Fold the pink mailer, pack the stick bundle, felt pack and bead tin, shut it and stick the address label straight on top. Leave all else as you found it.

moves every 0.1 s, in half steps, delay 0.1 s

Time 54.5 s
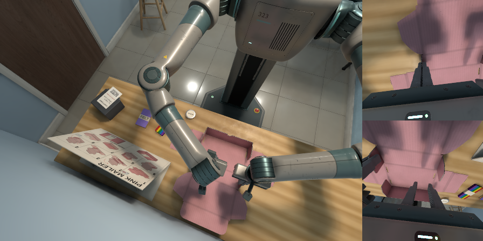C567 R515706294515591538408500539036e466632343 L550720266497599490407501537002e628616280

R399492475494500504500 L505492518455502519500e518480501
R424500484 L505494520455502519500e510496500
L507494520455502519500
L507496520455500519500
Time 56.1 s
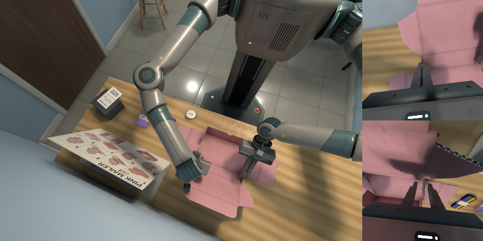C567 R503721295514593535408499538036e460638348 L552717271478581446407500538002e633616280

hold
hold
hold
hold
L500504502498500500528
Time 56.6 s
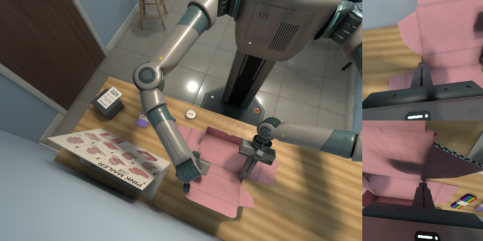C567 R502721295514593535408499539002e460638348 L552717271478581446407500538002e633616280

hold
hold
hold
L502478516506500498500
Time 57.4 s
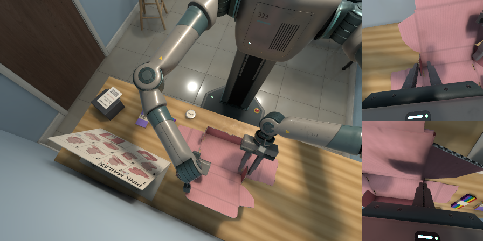C567 R503721295513593534408499538002e460638348 L554709277481586453407500538030e633610280

R506502512462500515500 L612472485534500485500
R506504512460498517500 L625496464534500485500
R506504512460498517500 L627512454534500487500e630512518
R506506512460498517500 L619536455534500487500e606534515
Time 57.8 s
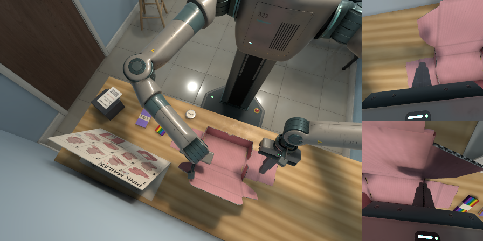C567 R503721297504599512408499538002e452635354 L572705275488595471408500538000e651600283

R506506512462500517500 L603566461534500487500
R506508512462500517500 L587594466534500485500
R504510512462500517500e483506520 L577610472532500485500
R504510512462498517500e485508518 L559594478526500489500
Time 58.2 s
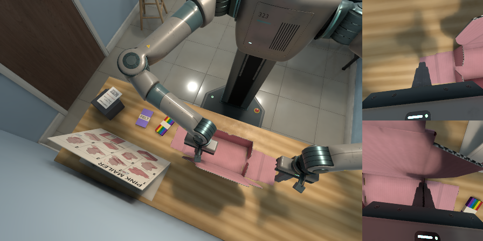C567 R504722299494599489408499539002e446633360 L589716268496599491408500538000e666607285

R504512512462498517500e490514514 L536558489516500492500
R504512510472500515500e500520504
R502516508486500514500
R500514506498500512500
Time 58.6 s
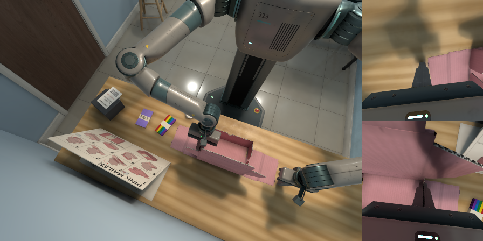C567 R505723300485593466408499539002e444636363 L595726266500600500408500538000e666614284

R500514504
L500500500
hold
hold
hold
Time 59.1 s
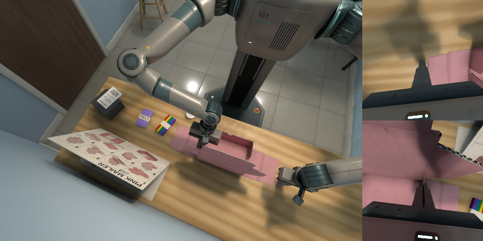C567 R505723300484592465408498539002e445636362 L595726266500600500408500538000e665614284

hold
L502496502
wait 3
L502510506500498500500e504520500
L502520512500496500500e506538500
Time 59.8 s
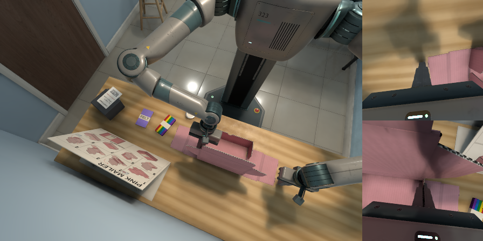C567 R505723300484592465408498539002e445636362 L595726266500600500408500538000e666614284

L500522514e506536500
L494512510
L486504510
L478504511
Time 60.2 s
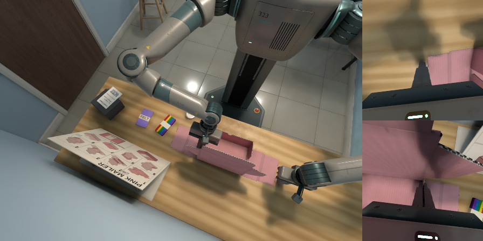C567 R505723300483592465408498539002e445636362 L595728267500600500407500536000e667619284

L476502511
L480500509
L484488508502500504500
L482472509504502508500
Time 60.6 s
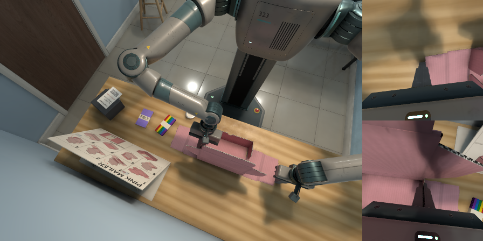C567 R505723300483592465408498539002e445636362 L594728268501600500407501536000e665619284

L476454511504502512500
L466440515506502516500
L451440519505500518500
L441452524507500520500
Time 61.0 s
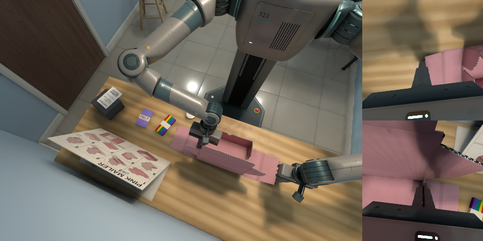C567 R504723300482592466408497540003e445636362 L592721269497600502407496537000e668617284

L439482532509500526500e508510502
L441512540513502532500e520532505
Re512500486 L453514547515502538500e542540513
L465484547515500540510
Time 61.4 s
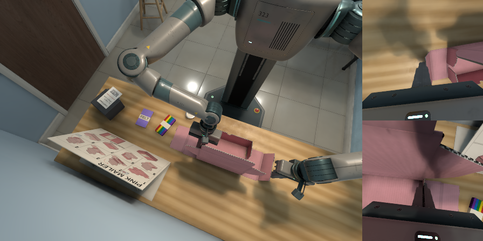C567 R504723300483592465408498539002e445636362 L582719275481598508409479536000e671618285

L468456553515500538500
L460444557513500534536
L447452553507500530500
L435468544503498528540
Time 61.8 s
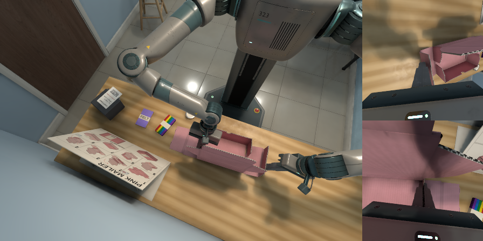C567 R505723300483592465408498539002e445636362 L577712283463592514415461534000e679620288

L423488538499498524540e478518491
Re510506488 L417506538497498520523e458518483
L417508536494498512500e445514478
L429506534490498506500e439506478
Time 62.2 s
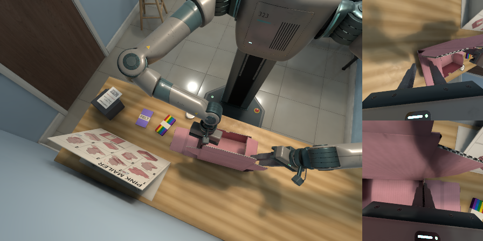C567 R505723300484592465408498539002e445636362 L564710288451586513420450533044e678622288

L455506525488498502500
L482512513486498500500
L498532506482496493500
L502548502476494485500
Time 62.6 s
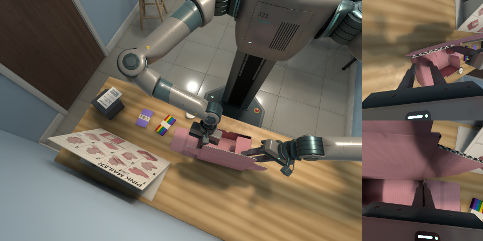C567 R505723300484592466408498539002e445636362 L557711292449586506421451535044e671623285

L502544500480494485500
hold
L502512498
hold
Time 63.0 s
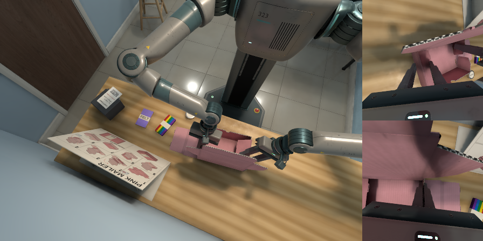C567 R505723300484592465408498538002e445636362 L557717292454589497417459537045e666626284

hold
hold
R498510504506500506525
R498506506508498504500
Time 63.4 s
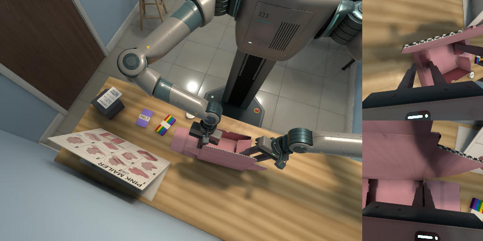C567 R505723300484592465408498539002e445636362 L557717292454589496417459537045e666626284

R502504516514496500500
R507492526520492493500
R511492538526490489500 L502502500498500498500
R511494542530488485500
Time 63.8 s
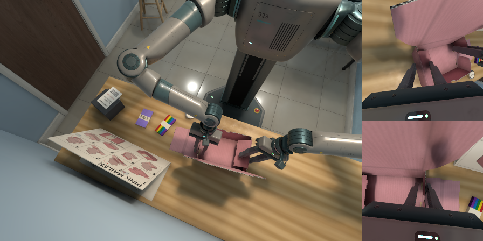C567 R506724303486595473407496536027e445635362 L557717292454589497417459537045e666626284

R513496544530488485500
R513496540528490485500
R509496530520492489500
hold
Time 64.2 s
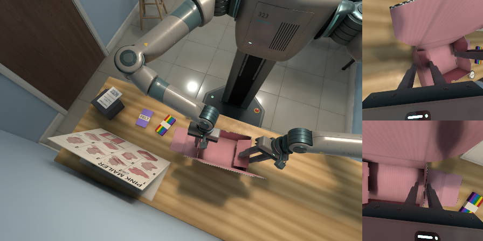C567 R508723310496599490404499529027e443633363 L557717292455589496417459537045e666626284

hold
hold
hold
R502500502500500500494
hold
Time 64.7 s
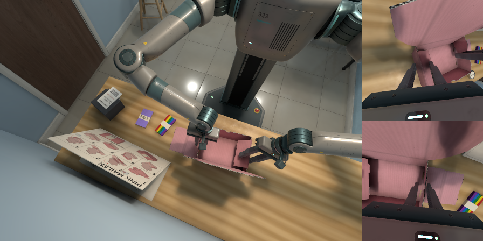C567 R508723311498600492404500528027e443633364 L557717292455589496417459537045e666626284

R502498502500500500494
R500498500
R500498500500500500494
hold
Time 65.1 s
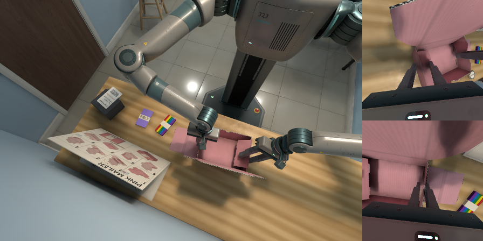C567 R508723311498600492404500528016e443633364 L557717292455589496417459537045e666626284

R500498502500500500497
hold
R500498502500500502497
hold
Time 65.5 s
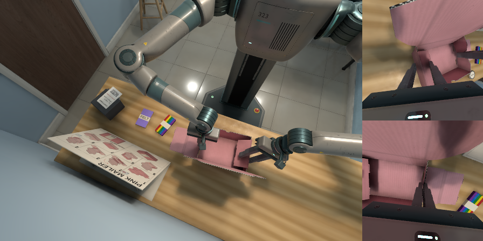C567 R508723310498600492404500528004e443633364 L557717292455589496417459537045e666626284

hold
hold
R500502502
R500510502498500500504
R500522502
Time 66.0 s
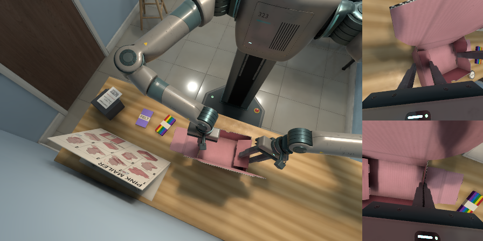C567 R508723310497600492404499528002e443633363 L557717292455589496417459537045e666626284

R500532502
R500540502
R500532502502500500500
hold
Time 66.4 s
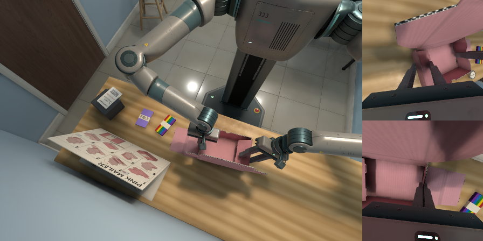C567 R508726310497600491404500528003e443634364 L557717292455589496417459537044e666626284

R500518504
hold
hold
L502504510494494494500
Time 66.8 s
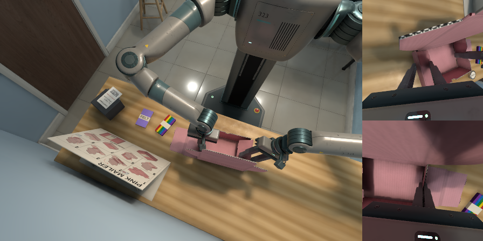C567 R508727310497600491404500528003e444636364 L557717292455589496417460537044e666626284

L501508522488486488500
L501512530482482484500
L501514532481480481485e428516486
L501516522479484479500e418510486
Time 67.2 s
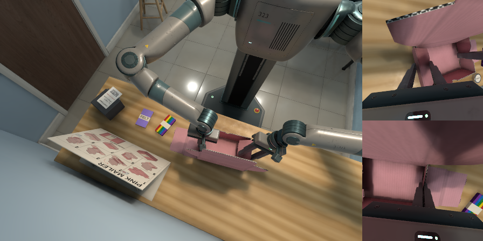C567 R508727310497600491404500528003e444636363 L557719295461591487412467533044e662628283

R500510504500500500504 L502516512475488475500
L502520504475490471500
L504520500473492469486
L512516496473492471500
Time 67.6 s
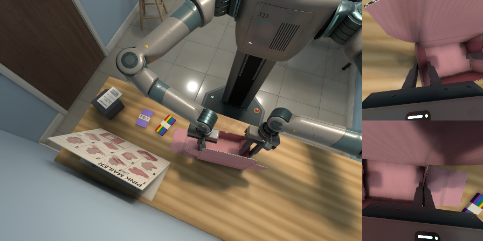C567 R508727310497600492404500528003e444636363 L559721297479593470405488529022e643629280

L512514496475494473490
L512512496483496482490
L508510498492498490492
L504508500498500496494
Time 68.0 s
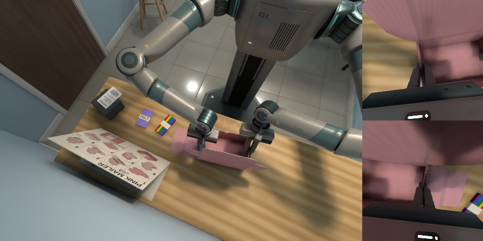C567 R508727310497600491404500528003e444636363 L560722296491590458404502527012e632630280

L502508500500500498494
L502508500500500496495
L500506500500500496495
hold
